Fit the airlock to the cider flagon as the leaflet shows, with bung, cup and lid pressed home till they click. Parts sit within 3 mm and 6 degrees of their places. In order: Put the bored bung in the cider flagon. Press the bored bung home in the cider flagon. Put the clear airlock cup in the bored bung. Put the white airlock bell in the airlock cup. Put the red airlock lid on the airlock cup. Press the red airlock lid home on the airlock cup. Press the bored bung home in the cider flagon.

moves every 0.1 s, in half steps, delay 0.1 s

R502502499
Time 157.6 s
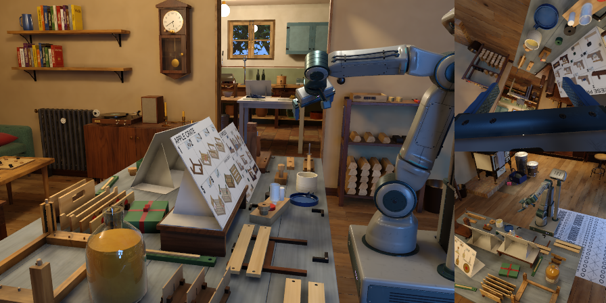C514 R572542575514566574407535486110e653507509

R502498499
R504490501e478484510
R504480501e480472509
R504472499e477460508
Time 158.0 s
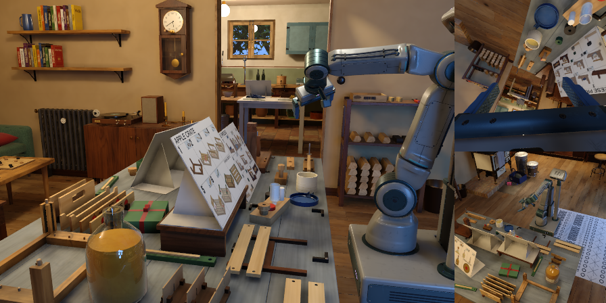C514 R572540575514566574407535486110e653505509

R502464499e477454508
R502454499e478452510
R503448501e476452510
R503454501e478452510
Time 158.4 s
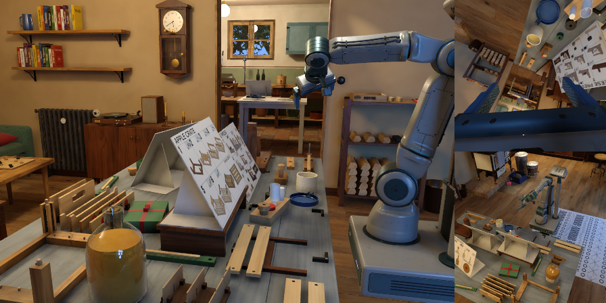C514 R572530575514566574407535486110e653496509

R504460499e478452510
R504462499e477452508
R504460499e477452508
R502460499e476452510
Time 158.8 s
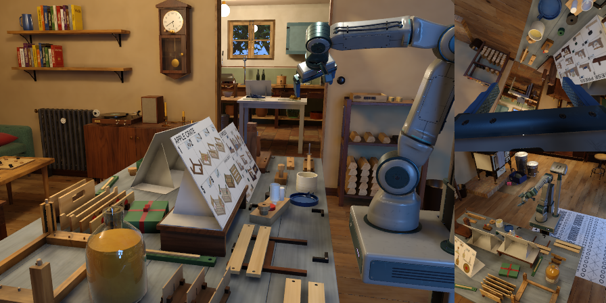C514 R572521575514566574407535486110e653487509

R503462501e476452510
R503460501e476452510
R504460499e475452508
R504460499e475452508
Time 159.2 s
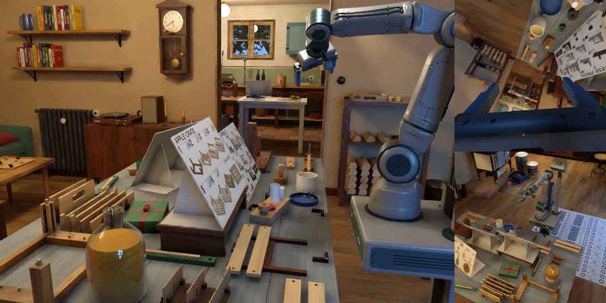C514 R572512575514566574407535486110e653478509

R504460501e476452510
R503460501e476452510
R502464499e476452510
R504462499e476452510
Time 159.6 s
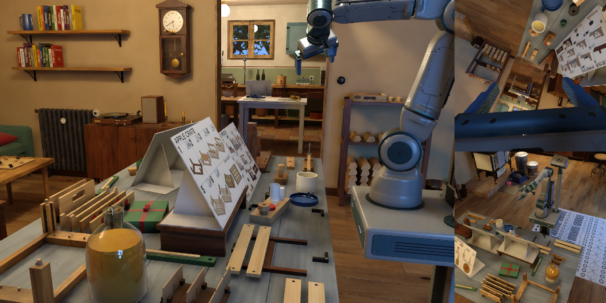C514 R572503575514566574407535486110e653469509

R504458499e476452510
R504460501e475452508
R502462499e474452509
R502462499e474452511
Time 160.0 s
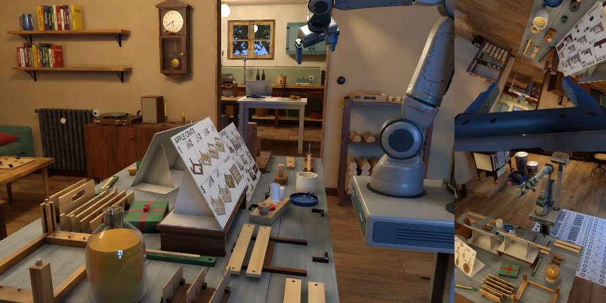C514 R572494575514566574407535486110e653460509

R504464499e474452511
R504472501e476452510
R504482501e474460509
R502492499
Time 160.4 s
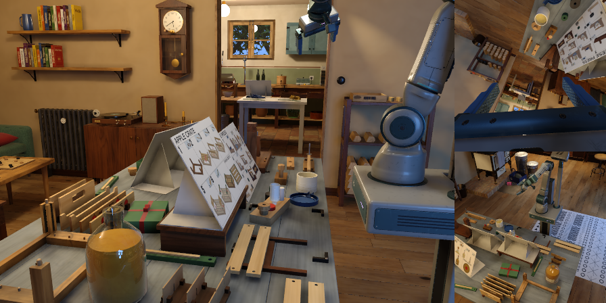C514 R572487575514566574407535486110e654452509

hold
hold
R504498501
hold
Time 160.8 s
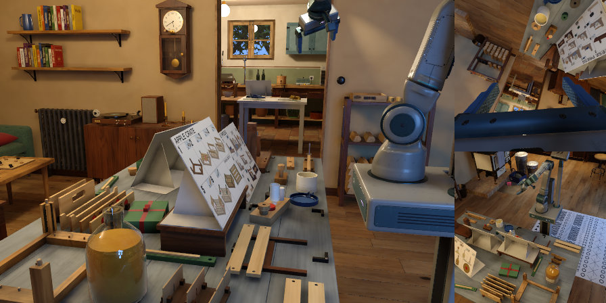C514 R572487575514566574407535486110e653452509

hold
R500504500
R490516497496500506500
R474536492489500510500
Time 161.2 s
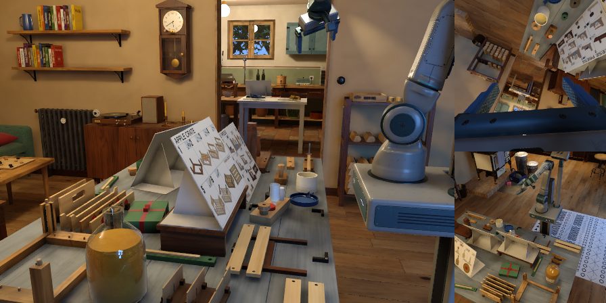C514 R571488575513567573407533486110e653452509

R457558485484500516500
R439580476478502522500
R427600466469506527500
R419616454460512533500
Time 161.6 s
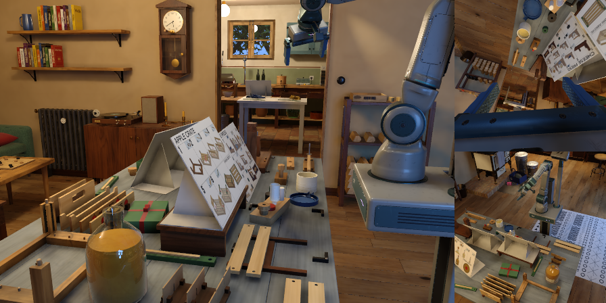C514 R558505570503579561403516484110e646450513

R412628439455520536500
R408636424450530538500
R408638411444542540500
R413638407441556539500
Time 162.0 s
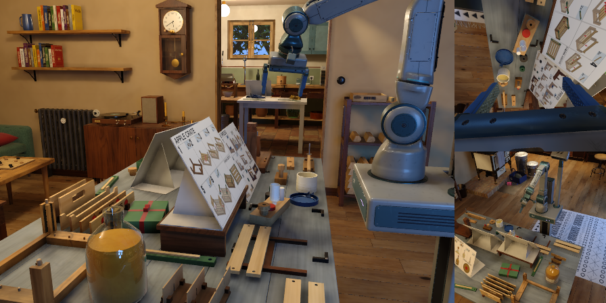C514 R538534554489595529401486506110e630448519

R418634408441568537500
R422630415441580533500
R431626428444592528500e374524526
R443624450449600524500e373532518
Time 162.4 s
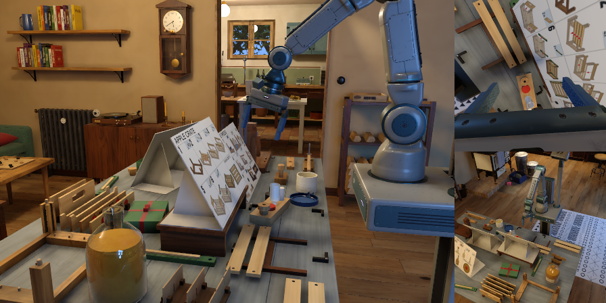C514 R521562536474596499429481568110e608450525

R459622474458608521500
R477618501467610515500
R493604522478602516500
R504588537491594516500
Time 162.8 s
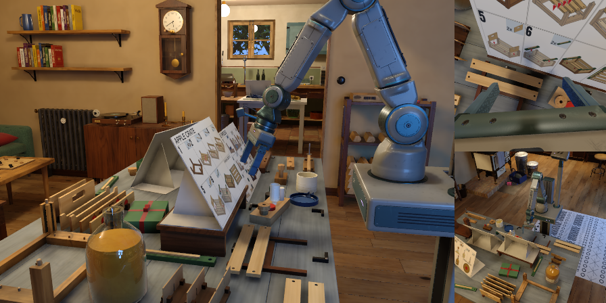C514 R514588534461592502501498600110e587458527

R518574547499586515500
R531564553503578516500
R543556557508570516500
R547544558511562515500
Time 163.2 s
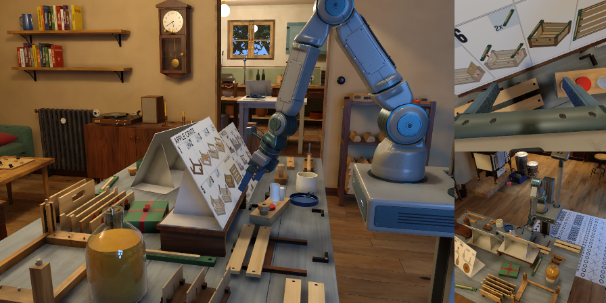C514 R519602546460587528558501582110e573466526

R549534551515554512500
R549524545515544512500
R545516538514536510500
R538512529511528509500
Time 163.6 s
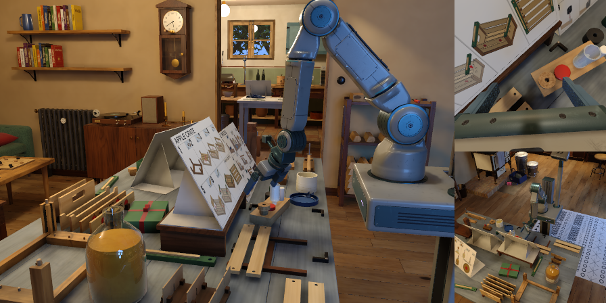C514 R529607556466580549582500557110e565473524

R528508520510518505500
R517504511505510502500
R508502504503504501500
hold
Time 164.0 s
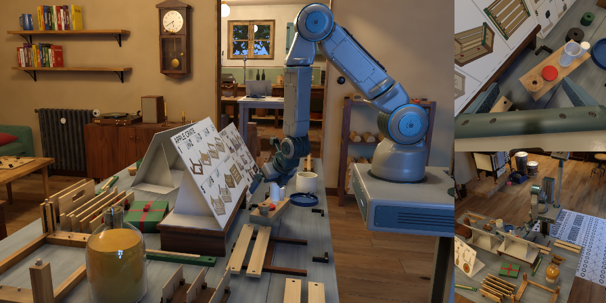C514 R532608559469577556587500549110e562475523

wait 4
R504502501
hold
hold
hold
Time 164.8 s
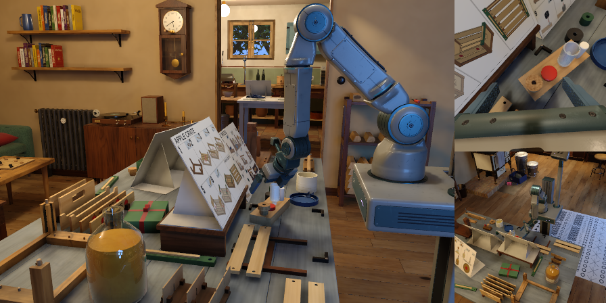C514 R532608559469577556587500549110e562475523

R502516506500500500460
R501530515500500500460
R497544522499500503468
R498554526
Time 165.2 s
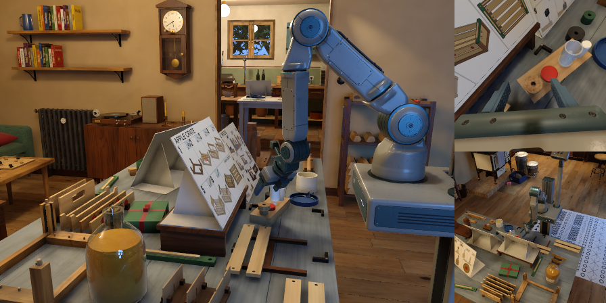C514 R532614561468577556587500549066e557480527

R500558523
R498554518500498500500
R501542508
R503530503
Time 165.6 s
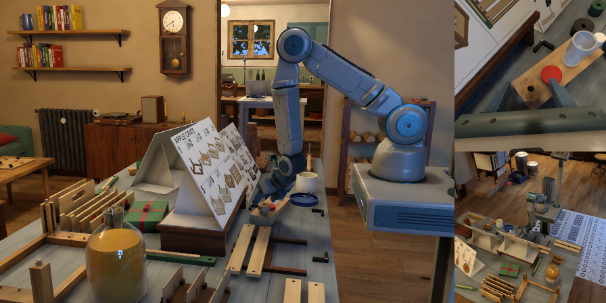C514 R531625565468577556587501549066e550491532

R504516499
R502506499
hold
hold
R503502501500500500460
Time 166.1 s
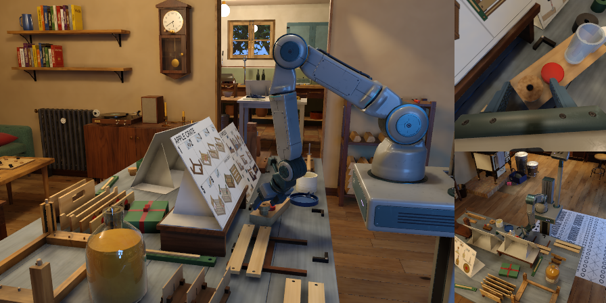C514 R531627565468577556587501549066e548493532

R503502501500500500460
R502500499500500500460
R504500499500500500490
R504490499500500500490
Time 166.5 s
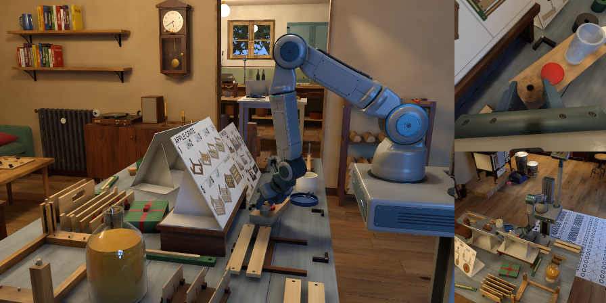C514 R531627565468577556587501549043e548493532

R503474501501500502490
R501452491501496502500e528456495
R499432473500490500500e545436478
R493430449500482500500e548434460
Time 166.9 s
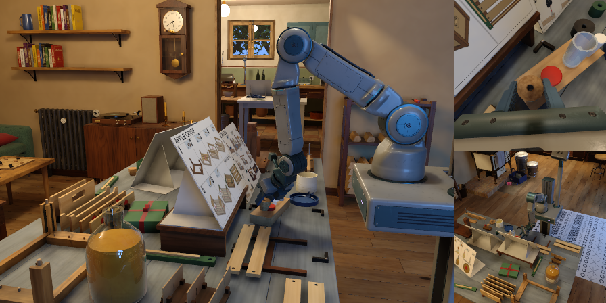C514 R531619564466577555586501551043e555483530

R484444421500474500500e538450451
R474460405500468500500
R466466402500466500500
R461466404500466500500
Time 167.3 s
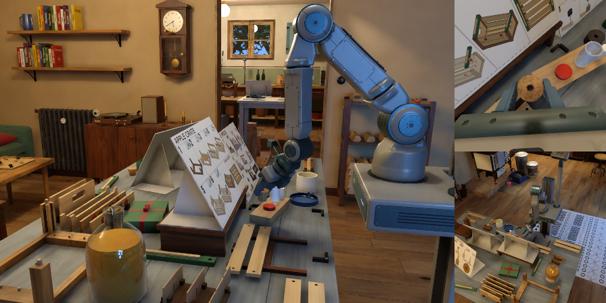C514 R526607546456577547573501568043e564473519

R455464405500466500500
R450466409500466500500
R445468413500468500500
R439468415500470500500
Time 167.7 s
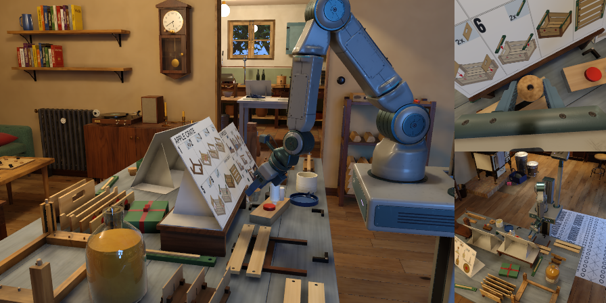C514 R516599526445577534554501584043e571468511

R435468416500470500500
R432470420500470500500
R429472423498472501500
R428472425498474501500
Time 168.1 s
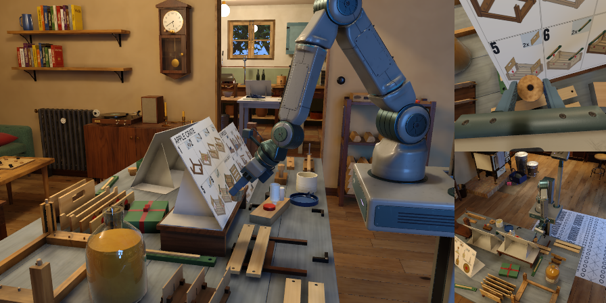C514 R501592508440577521534500594043e574466506

R427472428500474500500
R425474428500474500500
R422474432500474500500
R432478443500478500500
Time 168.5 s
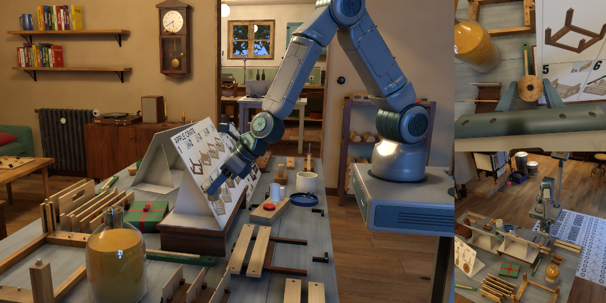C514 R485586491437577509514501599043e573469499

R452486459498484501500
R469492472499490503500
R474496479500492500500
R471496478500492500500e497542412
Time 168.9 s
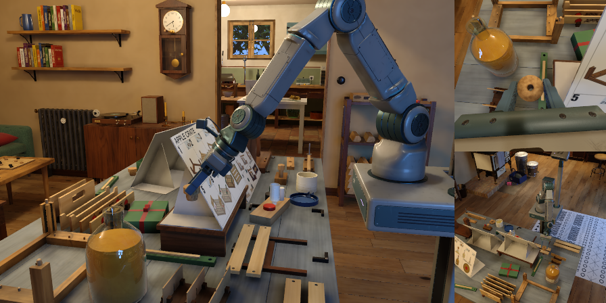C514 R474583483436577501503501600043e572472492

R450484460499486503500e501560386
R431474446499480504500
R421474442501478502500
R415478444501480502500
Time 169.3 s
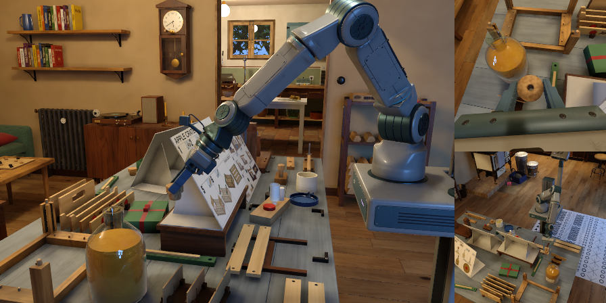C514 R461579473436577493491501600043e572483473

R414478445501480502500
R412478446500480500500
R415480449498480501500
R421484455499482503500
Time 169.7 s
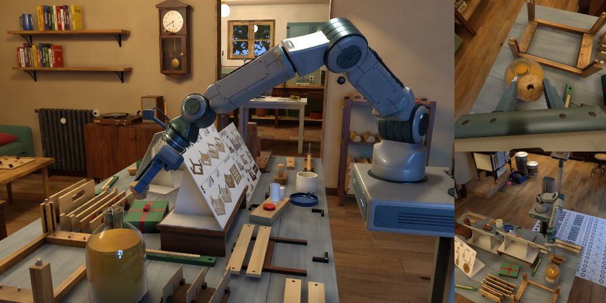C514 R442574460439577484476501597043e562498470

R443498469499486503500
R472520486
R493522498e470546510
R501510502
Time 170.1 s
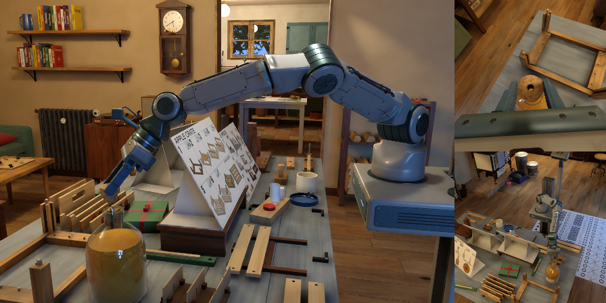C514 R432576454440577479468501595043e555507472

hold
hold
hold
hold
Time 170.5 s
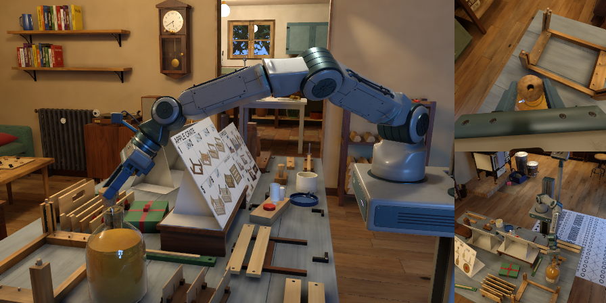C514 R431576454439577479468501595043e555507472

hold
R506498504
hold
hold
hold
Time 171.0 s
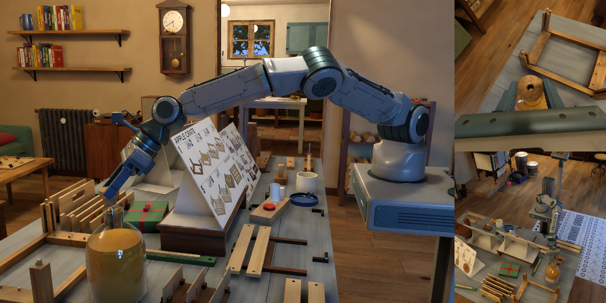C514 R432576454439577479468501595043e555507472

R509502501
R514506504
R511510502
R507514502
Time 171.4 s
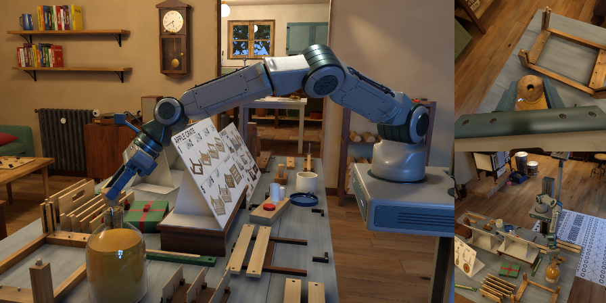C514 R433577455439576479468501595043e556506471

R505518502
R504518501
R503518501
R503520501
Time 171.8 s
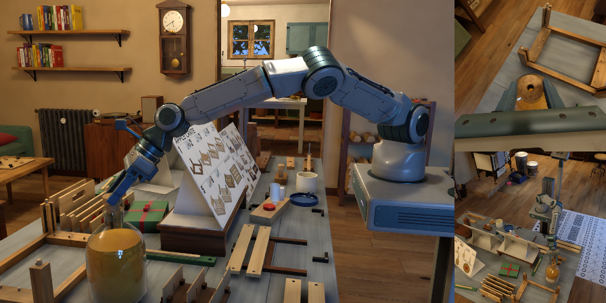C514 R433581455439577479468501595043e555507472

R504518501
R504514501
R504508501
R504504501
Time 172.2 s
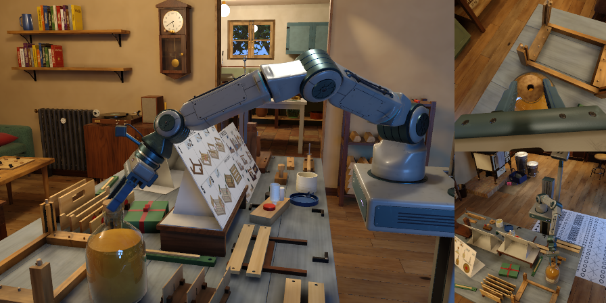C514 R433584455439577479468501595043e554509472

R504502501
hold
hold
R504500501500498500514
hold
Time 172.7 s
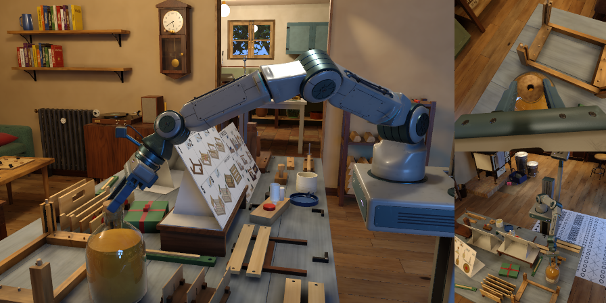C514 R433584455439577479468501595048e554509472

hold
hold
R504498501
R503488501
R503476501
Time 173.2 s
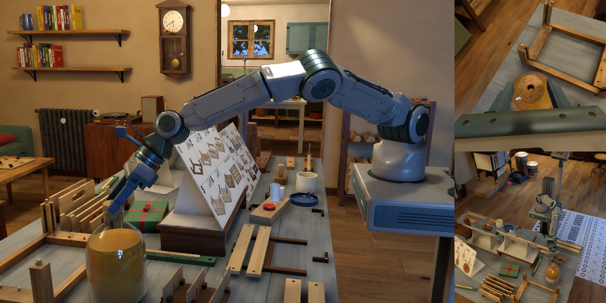C514 R433583455440577478467501594057e554508472

R503474501
R503480501
R502490499
R502496499498500501469
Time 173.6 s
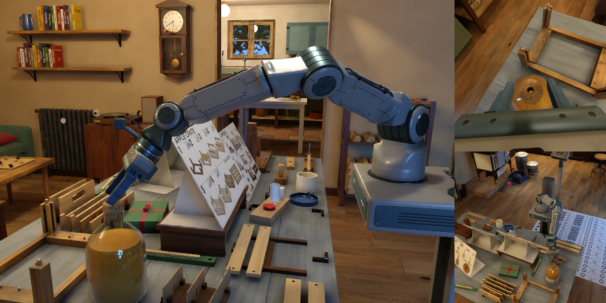C514 R432579455440577478467501594057e555507472

R504500501
R505504502
R504506501
R503508501
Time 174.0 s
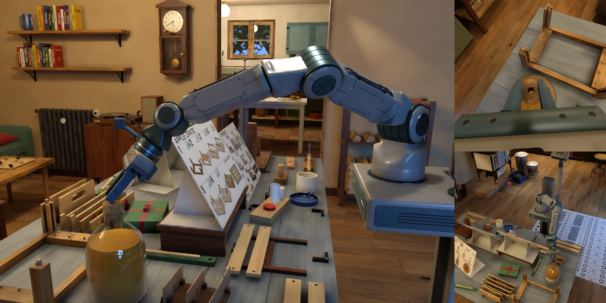C514 R432580455440576478467502594026e555507473

R503510501
R504514501502500499500
R504520501501500497500
R504528501501500496500
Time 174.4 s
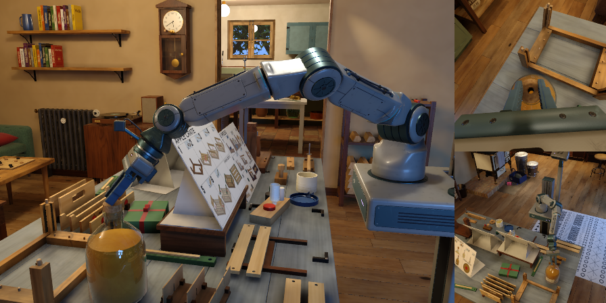C514 R432581455439576478467501595026e554508473

R503536501
R503542501502500495500
R503542501
R503542501502500493500
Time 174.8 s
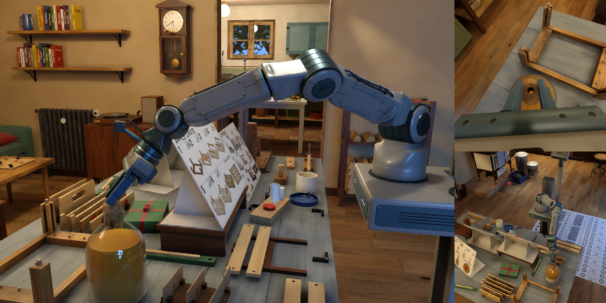C514 R432581455439576478467501594026e554509473

hold
hold
R503516501501500497500e488530502
R505490502499500498500e492514503
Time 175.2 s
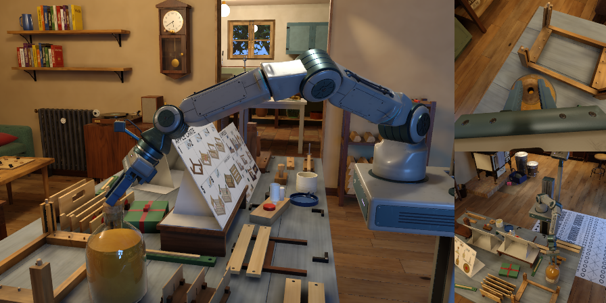C514 R432581455439576478467501595026e554508472

R512470504500500500500
R522452507
R537438515500502500500
R549432526500506500500
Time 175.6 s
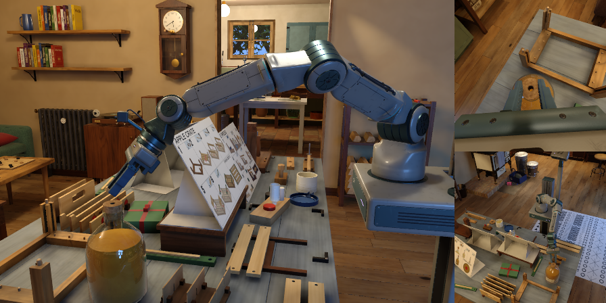C514 R436572456439576478468502595026e559500472

R565458548500514500500
R578494566500522500500e537454498
R581518576499526498500
R582526578501528497500
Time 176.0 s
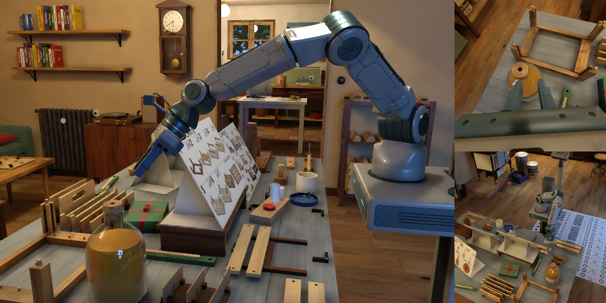C514 R451568469437577487481502598026e571485472

R580526580502528499500
R578526581500528500500e516474516
R578528581500528500500e511478520
R578528579500528500500e505478528
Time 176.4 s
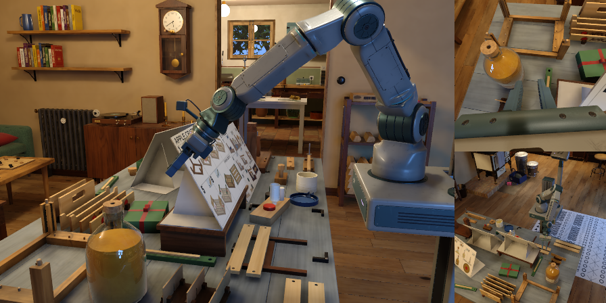C514 R467573486436576500502502600026e578475477

R569526572499524498500e495480542
R560528564501522497500e482478570
R554526558501520497500e475480587
R560524564500520500500
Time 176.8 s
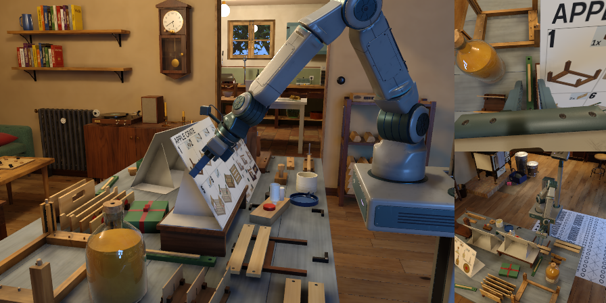C514 R479577500437577511519501598026e579466494

R571528573500524500500
R576530580500528500500
R575528582500528500534
R573528585500528500500
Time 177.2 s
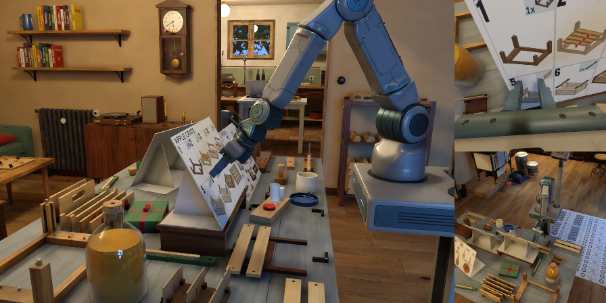C514 R494582517440577523538501593028e580463505

R574528587500530500500
R573530585500530500500
R573530585500528500500
R571528585499530498500
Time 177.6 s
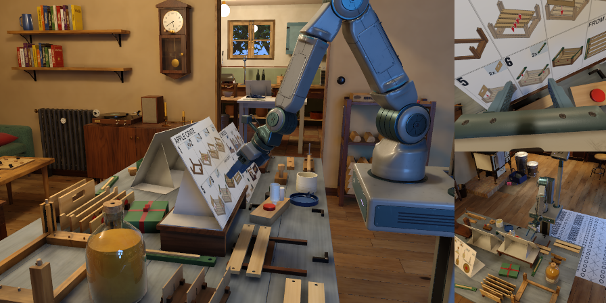C514 R509588536447577535557502582060e579462512

R571528585499530498500
R570528586500530500500
R570528588500530500500
R570528588500530500500e469522546
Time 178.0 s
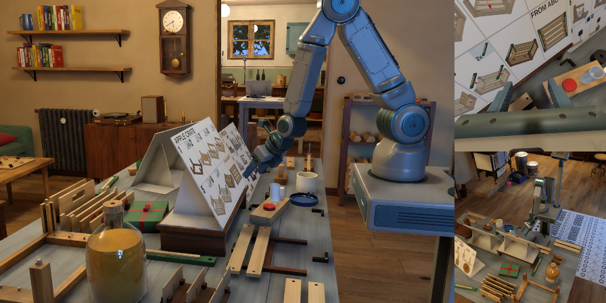C514 R523594555457577546574502567060e576464520

R568530589500530500500e469524551
R566530589500530500500e468528549
R566528589502530499500e470528548
R562528582502530499500
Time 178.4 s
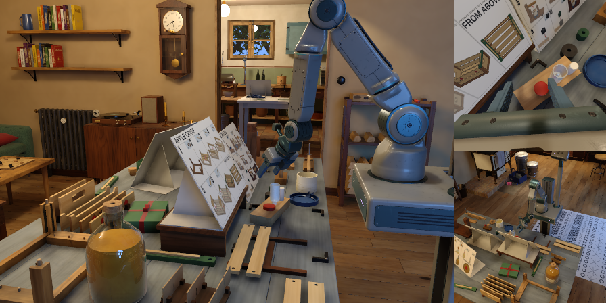C514 R537600575468577555587502548060e572468531

R555532574500526500500
R538536550500516500500
R519536523500508500500
R506526504
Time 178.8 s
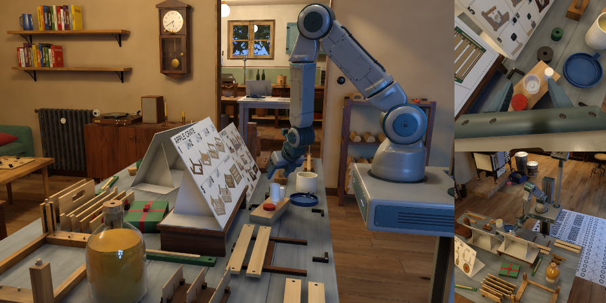C514 R545607586476578558593502536060e566474540

hold
hold
hold
hold
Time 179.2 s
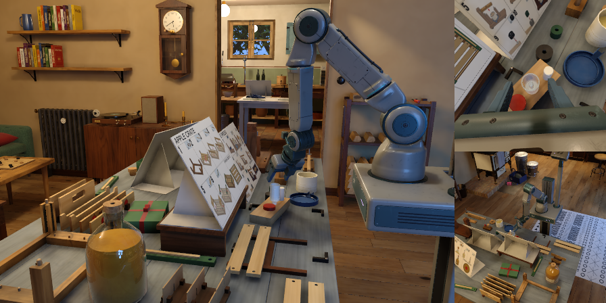C514 R545608586476577559593502536060e565475541

hold
hold
R504504499
hold
R502502499
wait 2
R498510513
